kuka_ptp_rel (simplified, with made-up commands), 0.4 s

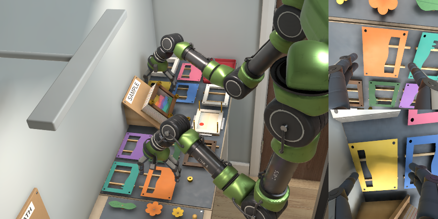R joints 29 25 80 20 -70 149, 622 -478 38, 0 0 -100, -100 -2 0, 113, tips 0 -66 146, 12 64 147, -12 65 147. L joints -28 3 113 -18 -80 -154, 490 38 49, 0 0 -100, 100 1 0, 113, tips 0 66 146, 12 -65 147, -12 -65 147. Torso joints 593. Base. Camera 158 946 1128, 24 -74 -63, -97 -24 -8

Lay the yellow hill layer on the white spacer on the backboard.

R: PTP_REL {A1 0.08, A2 -0.28, A3 -1.37, A4 0.28, A5 1.51, A6 -0.68}
R: GRIP(112.3)
L: PTP_REL {A1 -0.02, A2 0.06, A3 -0.08, A4 -0.02, A5 0.00, A6 0.01}
L: GRIP(113.5)
